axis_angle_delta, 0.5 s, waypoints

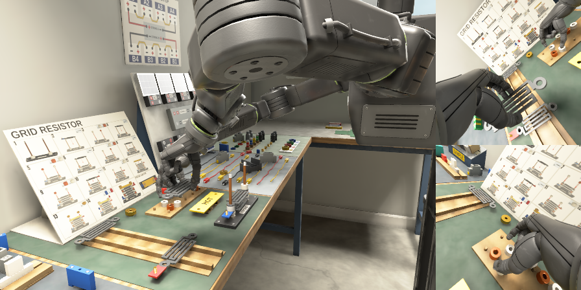R 586 42 51, -12 32 -94, 93 37 0, 28, tips 13 11 105, 13 68 106, 5 37 62, -8 34 55, -18 33 50. L 443 222 158, 0 1 -100, -100 1 0, 34, tips 13 -15 105, 20 -62 105, 5 -62 105, -9 -36 47, -17 -32 45. Base. Camera 133 766 378, 38 -90 -22, -92 -38 -2

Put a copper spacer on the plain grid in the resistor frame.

right position: -0.2 1.0 -2.6; gripper: 1.4; thumb: 0.0 0.9 0.0; index: 0.0 -1.1 0.0; middle: 0.0 0.0 -0.1; little: 0.0 0.0 0.0
left position: 0.0 0.0 0.0; gripper: 2.0; thumb: 0.2 -2.5 -0.7; index: -0.1 1.3 -0.3; middle: -0.1 1.2 -0.4; ring: 0.0 0.1 -0.1; little: 0.0 -0.1 0.0
base: 0.0 0.0 0.1
